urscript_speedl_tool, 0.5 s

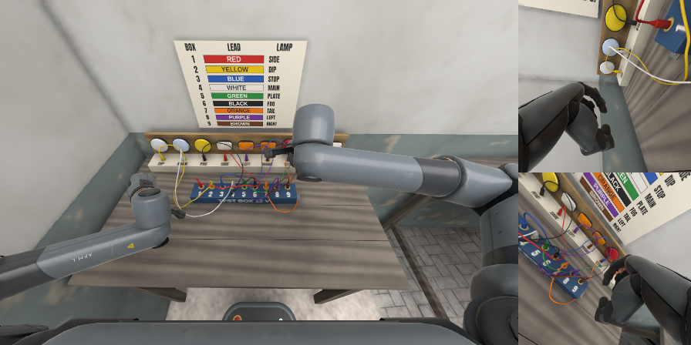R 117 390 355, 20 97 -11, -4 12 99, 11, tips 18 27 107, 26 65 109, 6 44 75, -13 40 66. L -393 471 315, -74 67 2, 15 20 -97, 10, tips 18 -27 108, 26 -65 109, 6 -44 75, -13 -40 67. Base. Head 0 49. Camera 631, 0 75 66, 100 0 0

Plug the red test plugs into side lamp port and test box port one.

speedl(in_tool([-0.179, -0.057, 0.092, -0.22, -0.81, 0.44]), a=5) # right
rq_move(226) # right
set_thumb([0.000, 0.000, 0.000]) # right
set_index([0.000, 0.000, 0.000]) # right
set_middle([0.000, 0.000, 0.000]) # right
set_ring([0.000, 0.000, 0.000]) # right
speedl(in_tool([0.000, 0.000, 0.000, 0.00, 0.00, 0.00]), a=5) # left
rq_move(226) # left
set_thumb([0.000, 0.000, 0.000]) # left
set_index([0.000, 0.000, 0.000]) # left
set_middle([0.000, 0.000, 0.000]) # left
set_ring([0.000, 0.000, 0.000]) # left
set_base([0.000, 0.000, 0.000])
set_head([0.00, 0.00])
